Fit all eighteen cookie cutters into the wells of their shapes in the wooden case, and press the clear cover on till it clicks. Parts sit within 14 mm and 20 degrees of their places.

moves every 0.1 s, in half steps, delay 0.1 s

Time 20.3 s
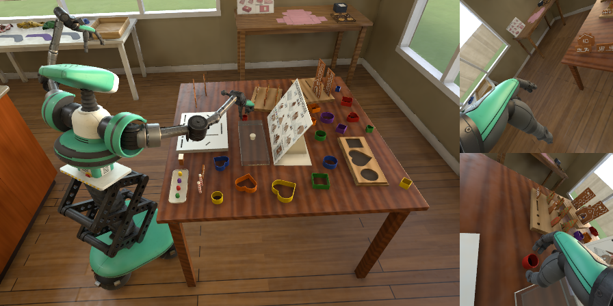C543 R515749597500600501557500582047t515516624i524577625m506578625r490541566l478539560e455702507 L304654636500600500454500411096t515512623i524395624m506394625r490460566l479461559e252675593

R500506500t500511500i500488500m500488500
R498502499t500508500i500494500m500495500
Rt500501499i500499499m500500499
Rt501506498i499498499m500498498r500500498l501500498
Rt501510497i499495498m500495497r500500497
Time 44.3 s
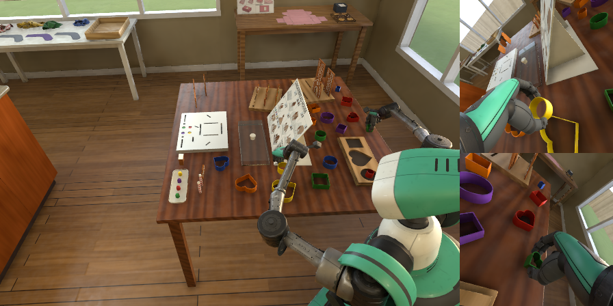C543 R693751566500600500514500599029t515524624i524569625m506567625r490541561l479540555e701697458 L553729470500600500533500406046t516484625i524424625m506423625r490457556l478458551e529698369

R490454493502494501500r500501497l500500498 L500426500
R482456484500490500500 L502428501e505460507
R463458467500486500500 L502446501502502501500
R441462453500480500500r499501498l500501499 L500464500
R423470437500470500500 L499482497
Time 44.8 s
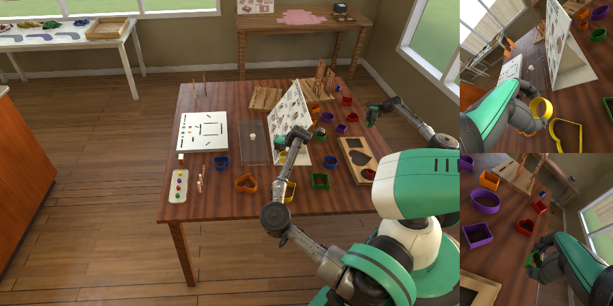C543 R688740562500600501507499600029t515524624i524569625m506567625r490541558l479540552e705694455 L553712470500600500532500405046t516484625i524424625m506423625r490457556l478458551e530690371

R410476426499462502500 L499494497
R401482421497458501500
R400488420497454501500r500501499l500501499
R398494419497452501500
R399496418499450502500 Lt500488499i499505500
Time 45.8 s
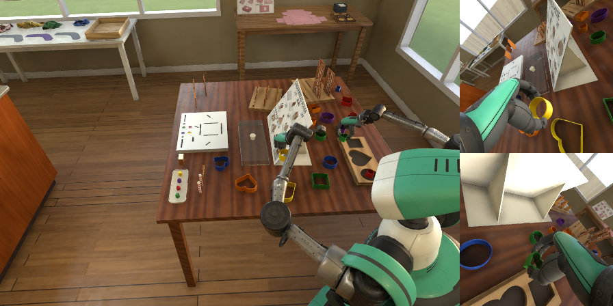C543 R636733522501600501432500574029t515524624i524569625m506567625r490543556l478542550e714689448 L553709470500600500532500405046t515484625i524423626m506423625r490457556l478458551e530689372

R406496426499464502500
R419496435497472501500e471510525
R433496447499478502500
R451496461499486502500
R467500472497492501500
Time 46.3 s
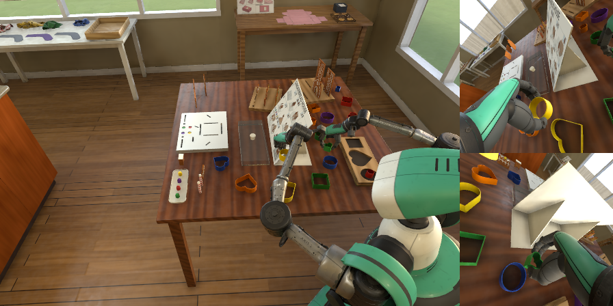C543 R612732504500600500413500550029t515524624i524569625m506567625r490543556l478542550e708692454 L553709470500600501532501405046t515484625i524423626m506423625r490457556l478458551e530688371

R482498486499496502500
hold
hold
hold
hold
hold
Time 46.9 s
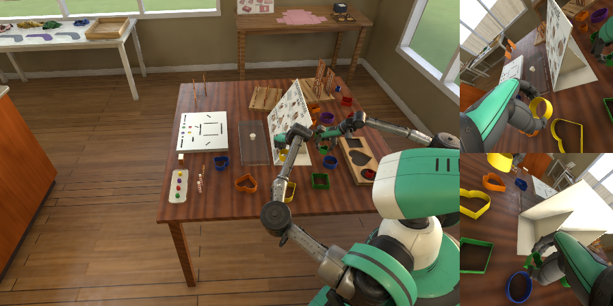C543 R608732501499600499411500546029t515524624i524569625m506567625r490543556l478542550e705693455 L553709470500600501532500405046t515484625i524423626m506423625r490457556l478458551e530688371

hold
R501500498
hold
R500500500
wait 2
B498498502
B493494505
B488491509
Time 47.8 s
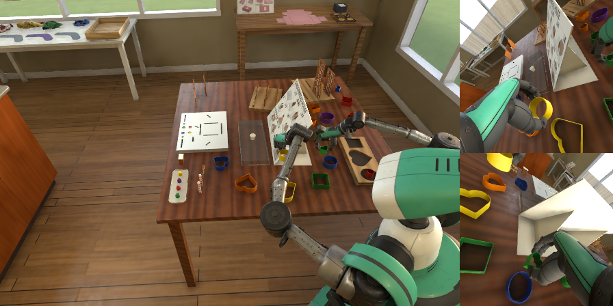C543 R607732501499600499411500546029t515524624i524569625m506567625r490543556l478542550e706693455 L553710469500600500533500405046t515484625i524423626m506423625r490457556l478458551e531688371

B484487513
B480483516
B476479519
B472476522
B468474525
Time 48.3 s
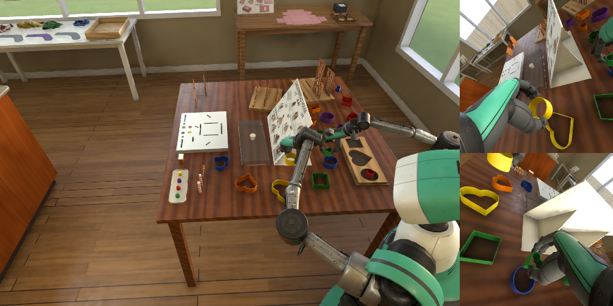C543 R612732497499600499409500540029t515524624i524569625m506567625r490543556l478542550e712693457 L559710463500600501538500408046t515484625i524423626m506423625r490457556l478458551e542688364

B465471528
B463468530
B461466531
B459465532
B458464534
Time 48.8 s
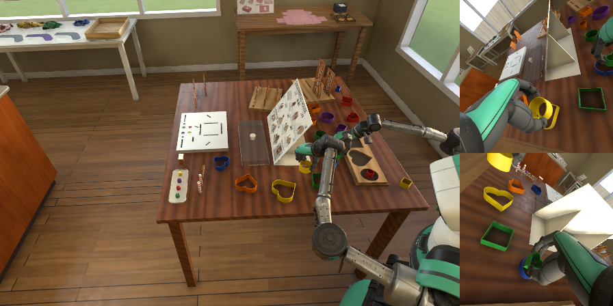C543 R621732491499600499405500531029t515524624i524569625m506567625r490543556l478542550e725693462 L571709452500600501547501412046t515484625i524423626m506423625r490457556l478458551e565688351

B457464534
B457464534
B458464534
B459464533
Rt500510498i500493498m500496499 L499500502 B460465532
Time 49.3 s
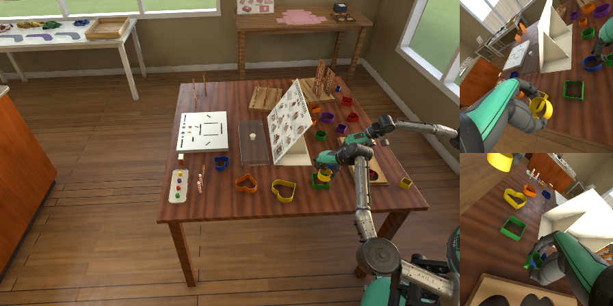C543 R633732485499600499402500517029t515524624i524569625m506567625r490543556l478542550e739693470 L590709439500600501559501419046t515484625i524423626m506423625r490457556l478458551e595688339

B462467531
B465470528
B467473526
B470476523
B474478520
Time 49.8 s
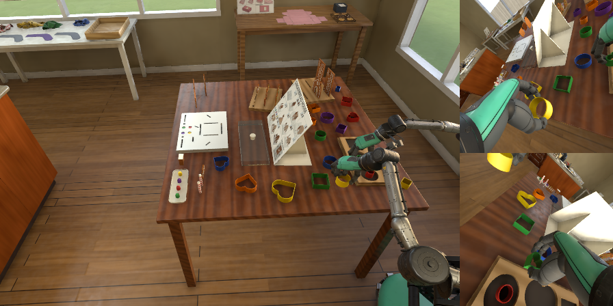C543 R644732482499600499400500507029t514524624i525568625m506567625r490543556l478542550e751693478 L606709431500600500568501426046t515484625i524423626m506423625r490457556l478458551e622688333

R500500500 B479482517
B483486514
B487489510
Rt502510498 B491493507
hold
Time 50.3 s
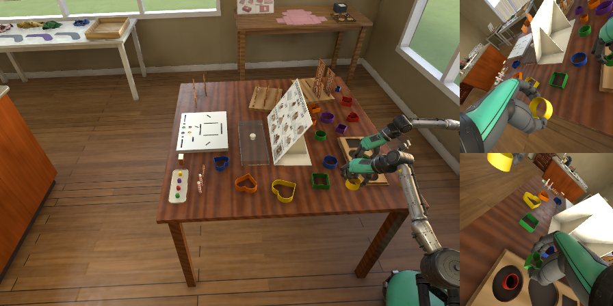C543 R649732480499600499400499501029t514524624i525568625m506567625r490543556l478542550e757693483 L614709428500600500571501430046t515484625i524423626m506423625r490457556l478458551e637688330

B498496503
B495491506
B490484511
R507498504500500500500 B486477516
B483471520
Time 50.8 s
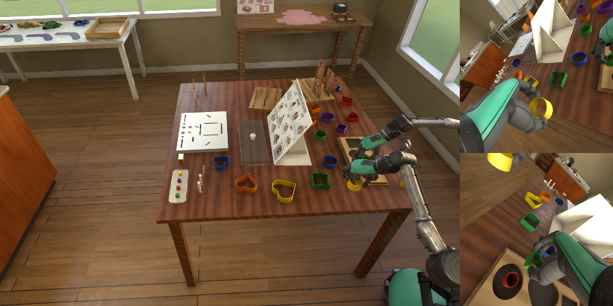C543 R650733481500600499400500499029t514524624i525568625m506567625r490543556l478542550e758693487 L615710428500600501573500432046t515484625i524423626m506423625r490457556l478458551e643688331

Rt503510498 B481467523
B479463526
B477459529
B476458530
B475458530
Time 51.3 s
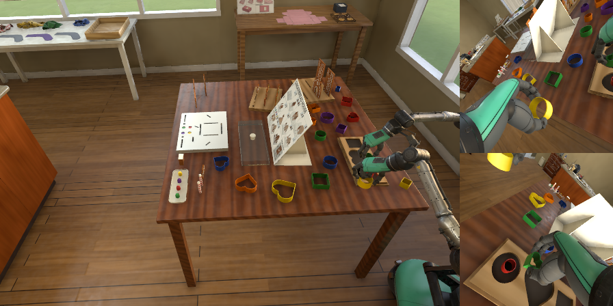C543 R656732487500600499401500489029t516524624i525568625m506567625r490543556l478542550e762693502 L627710430500600501580500439046t515484625i524423626m506423625r490457556l478458551e661688335

B476458529
B478460528
B480464525
B481469522
R499498497 B484475518
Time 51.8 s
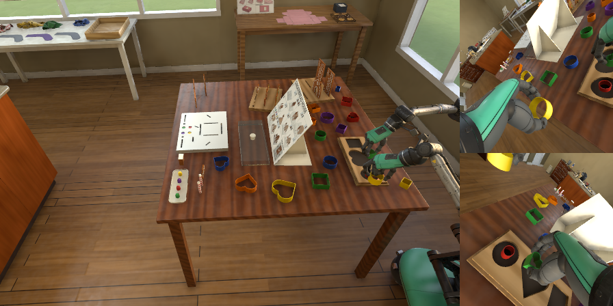C543 R661732493500600499402500478029t516524624i525568625m506567625r490543556l478542550e765693519 L639709434500600500585500448046t515484625i524423626m506423625r490457556l478458551e683688343

B489481513
B493487509
hold
B498497502
B498494504
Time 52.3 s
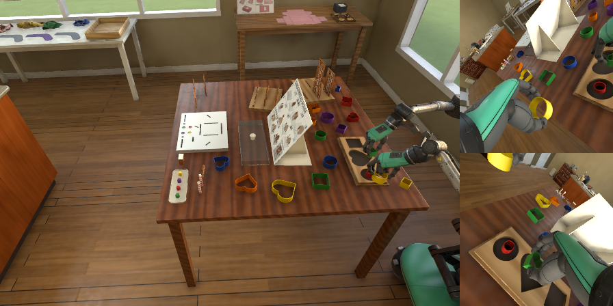C543 R663732496500600499403500475029t516524624i525568625m506567625r490543556l478542550e766693527 L642709436500600500587500451046t515484625i524423626m506423625r490457556l478458551e692688347

B496488507
B495483510
B493478513
Rt500511498 B492474516
B491470520
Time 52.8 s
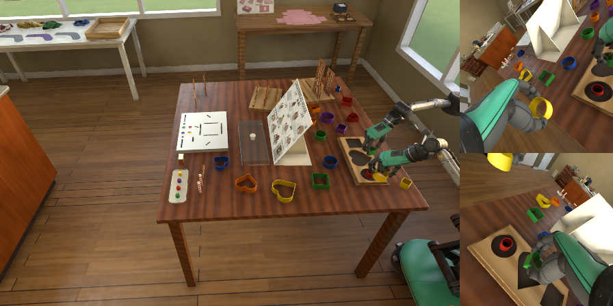C543 R663732499500600499404500471029t516524624i525568625m506567625r490543556l478542550e765693533 L645709438500600500589500454046t515484625i524423626m506423625r490457556l478458551e696688351

B490466522
B488461524
B487458526
B487455528
B486453530
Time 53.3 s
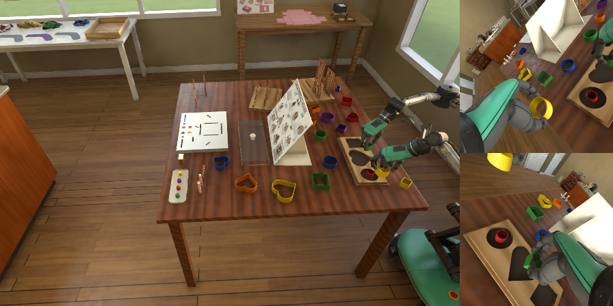C543 R662732507500600499407500463029t515524624i525568625m506567625r490543556l478542550e760693549 L649709445500600500593501463046t515484625i524423626m506423625r490457556l478458551e708688363

B485451531
B485449531
B485448532
B485448533
B485448533
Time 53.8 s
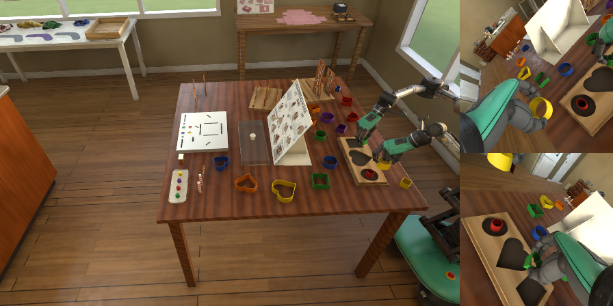C543 R659732518500600499412500452029t515524624i525568625m506567625r490543556l478542550e752693572 L654709455500600500597501474046t515484625i524423626m506423625r490457556l478458551e722688380

B485449532
Rt502511498i498494499 B485450531
B485452530
B486454529
B487457527
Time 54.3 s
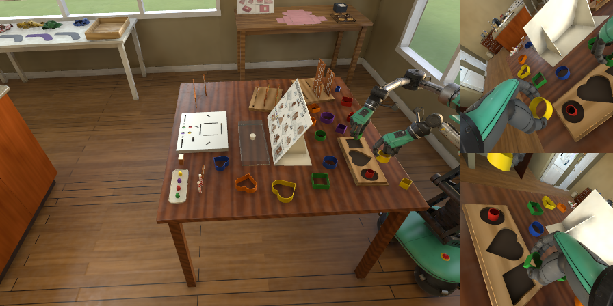C543 R656732529500600499419500442029t515524624i524569625m506567625r490543556l478542550e741693593 L658709466500600500599500486046t515484625i524423626m506423625r490457556l478458551e735688399

B488460525
B489464523
B490467520
B491471517
B493476515
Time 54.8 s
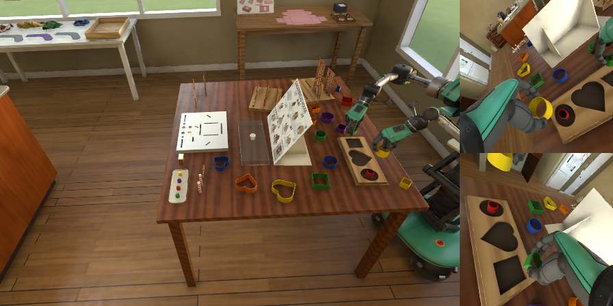C543 R652732536500600499424500435029t515524624i524569625m506567625r490543556l478542550e731693609 L660709474500600500600500495046t515484625i524423626m506423625r490457556l478458551e743688415

B494482512
B495486509
Lt500488498 B497491506
hold
hold
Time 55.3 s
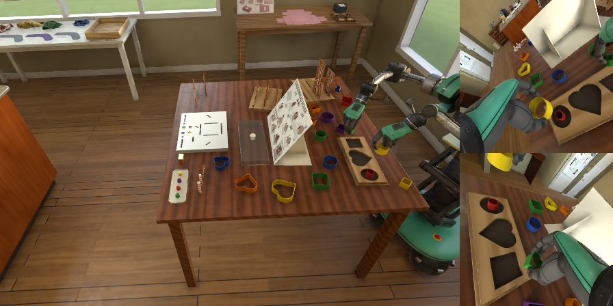C543 R651732539500600499427500432029t515524624i524569625m506567625r490543556l478542550e726693615 L661709477499600500600501498046t515484625i524423626m506423625r490457556l478458551e746688422

hold
hold
hold
R506500489
R511498470
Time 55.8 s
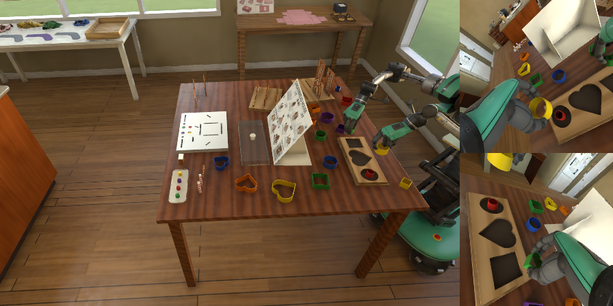C543 R651732539500600499426500432029t515524624i524569625m506567625r490543556l478542550e726693615 L661709477500600500600500498046t515484625i524423626m506423625r490457556l478458551e746688422

R519498447
R526498425500498500500
R533500407
R539502396502496501500
R534506405
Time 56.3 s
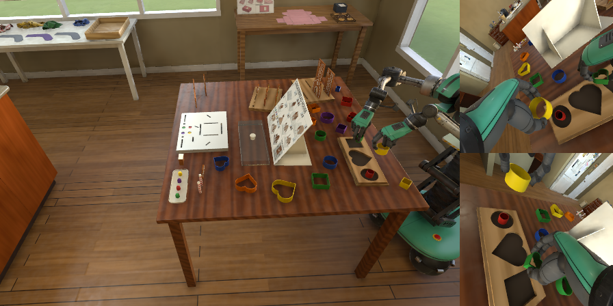C543 R656732522501600499427500432029t515524624i524569625m506567625r490543556l478542550e719697609 L661709477500600500600500498046t515484625i524423626m506423625r490457556l478458551e746688422

R527512424
R518520453
R510526476e492504489
R505522491
R501512498t500510498m500497499
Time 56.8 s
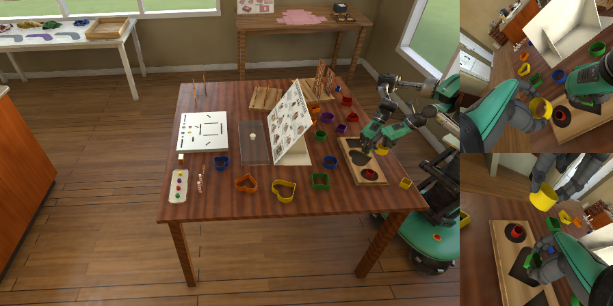C543 R662737505500600500428500431029t515524624i524569625m506567625r490543556l478542550e711701599 L661709477500600500600500498046t515484625i524423626m506423625r490457556l478458551e746688422

R502508501
hold
R500500500
hold
hold
R495504504
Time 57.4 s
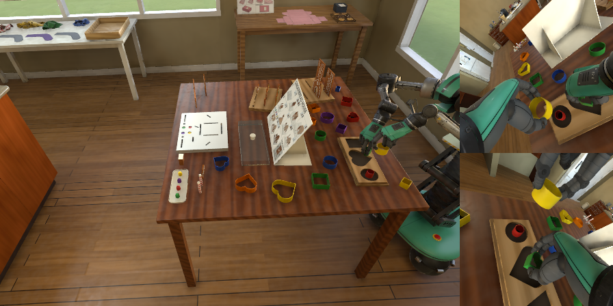C543 R662739505500600500428500431029t514524624i524569625m506567626r490543556l478542550e711701599 L661709477500600500600500498046t515484625i524423626m506423625r490457556l478458551e746688422

R489510508498504499500
R486514509
R487518507498504499500
R494534503
R497550501499502502500
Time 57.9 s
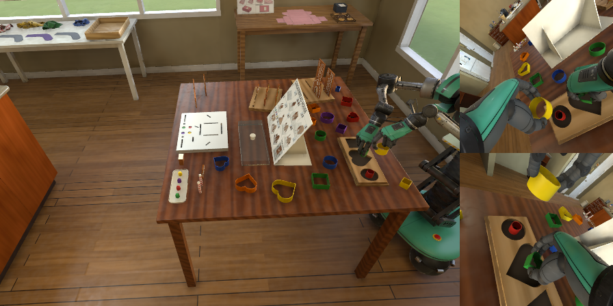C543 R659743506501600499426500433029t514524624i524569625m506567626r490543556l478542550e712702600 L661709477500600500600500498046t515484625i524423626m506423625r490457556l478458551e746688422

R500540500
R502520501
R502508501
R500504500t501508498i500495498m500497499
R500502500t500503500i500498500m500499500
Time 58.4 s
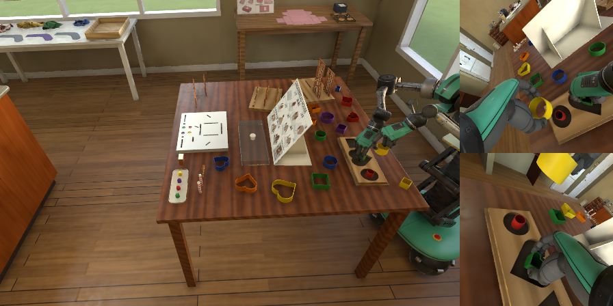C543 R659750506500600499426499433029t514524624i524569625m506567626r490543556l478542550e713704600 L661709477500600500600500498046t515484625i524423626m506423625r490457556l478458551e746688422

R500502500t500499500i500501500m500501500 Lt502489498
Rt500499500i499502500m500502500
Rt500498500i499502500m500502500
Rt500498500i500503500m500503500
Rt500495500i500505500m500506500r500499502l500499501
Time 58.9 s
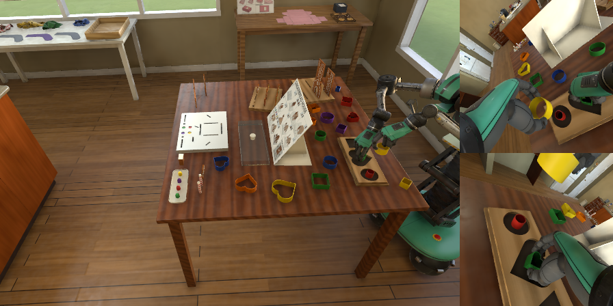C543 R659751506500600499426499433034t514522624i523571625m506570626r490543556l478542550e713705600 L661709477500600500600500498046t516484624i524423626m506423625r490457556l478458551e746688422

Rt501497500i500504500l501497503
Ri500502500r500500505l500499504
Rr500499504l500499503
R500488500r500499507l501500506
R500474500
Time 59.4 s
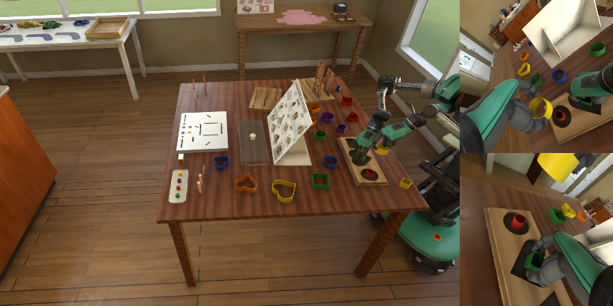C543 R659751506500600499426499433042t515519624i523575625m506575626r490541560l478540554e713705600 L661709477500600500600500498046t516484624i524423626m506423625r490457556l478458551e746688422

R501462503r500499504
R499456506500502500500t500498500i500501500m500501500r500500502
R490456519501504498500t500493500i500507500m500507500
R478458538500506500500 Lt500489498
R465466563500510500500
